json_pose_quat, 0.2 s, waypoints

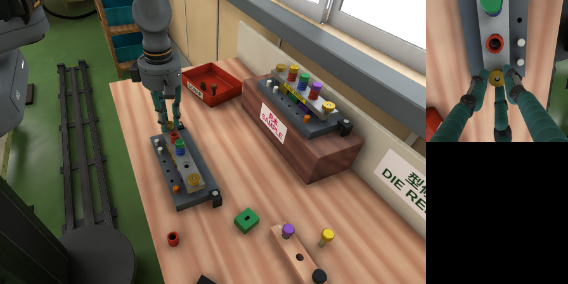R 451 8 83, 1 -1 -100, -77 -63 0, 27. Base. Camera 336 -571 580, 28 65 -70, 92 -39 1
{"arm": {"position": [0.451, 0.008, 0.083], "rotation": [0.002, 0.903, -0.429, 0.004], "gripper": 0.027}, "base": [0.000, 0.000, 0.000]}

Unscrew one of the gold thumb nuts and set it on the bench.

{"arm": {"position": [0.451, 0.009, 0.083], "rotation": [0.001, 0.958, -0.287, 0.000], "gripper": 0.022}}
